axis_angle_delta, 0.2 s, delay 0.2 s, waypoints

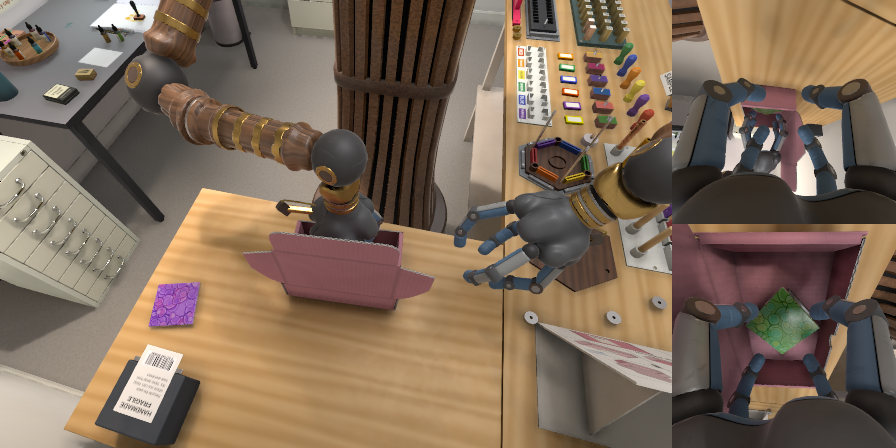R 549 5 74, 5 0 -100, -77 63 -3, 101, tips 0 -60 178, 60 0 178, 0 60 178, -60 0 179. L 540 263 145, 18 -54 -82, 50 77 -40, 75, tips 0 47 179, 48 0 178, 0 -48 179, -47 0 178. Base. Camera 863 107 728, -50 -18 -85, -26 97 -5

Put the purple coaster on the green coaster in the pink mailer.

right position: -0.6 -5.3 4.0; rotation: -0.21 0.85 -0.49 0.8; gripper: 10.1; thumb: 0.0 0.0 0.0; index: 0.0 -0.1 0.0; middle: 0.0 0.0 0.0; ring: 0.0 0.0 0.0
left position: 0.1 -0.1 0.0; rotation: 0.76 -0.35 -0.56 0.8; thumb: 0.0 0.0 0.0; index: 0.0 0.1 0.0; middle: 0.0 0.0 0.0; ring: 0.1 -0.1 0.0
base: 0.0 -0.1 0.0
